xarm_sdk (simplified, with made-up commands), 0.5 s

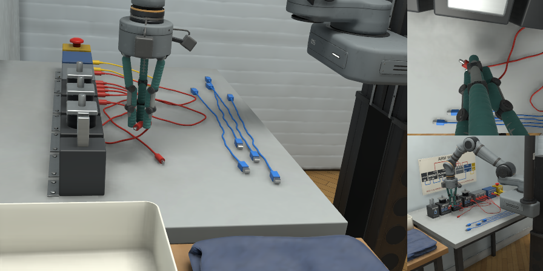R 604 198 95, 1 0 -100, 77 -64 0, 18. Base. Camera 751 1243 495, -24 -90 -37, -97 22 10
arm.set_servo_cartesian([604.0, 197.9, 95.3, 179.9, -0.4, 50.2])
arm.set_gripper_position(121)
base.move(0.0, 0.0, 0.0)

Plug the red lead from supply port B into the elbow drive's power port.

arm.set_servo_cartesian([616.2, 96.0, 94.1, 179.6, 0.0, 11.8])
arm.set_gripper_position(94)
